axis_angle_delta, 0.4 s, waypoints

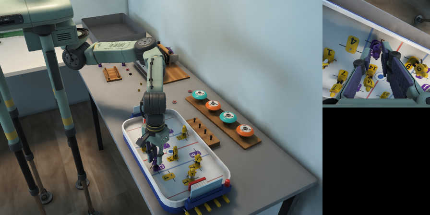R 350 -595 856, 0 0 -100, -40 91 -1, 21. Base. Camera 52 -1257 1608, 35 73 -59, 90 -43 0

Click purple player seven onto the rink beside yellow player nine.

position: 0.0 0.0 0.7; rotation: 0.52 0.80 -0.31 0.5; gripper: 2.6
base: 0.1 0.1 0.0
